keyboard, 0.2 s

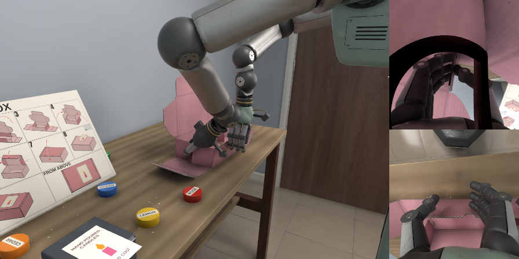R 181 362 978, 0 100 1, -51 1 -86, 60, tips 0 -40 145, 23 39 147, 0 38 147, -23 39 147. L -16 387 942, -53 72 44, -56 10 -82, 0, tips 0 6 141, 23 -9 144, 0 -9 145, -23 -9 145. Base. Camera 423, 0 30 95, 100 -2 0

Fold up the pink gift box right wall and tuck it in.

R> a1 s1 ring 0 -1 0 L> a1 s1 B 0 1 0.0
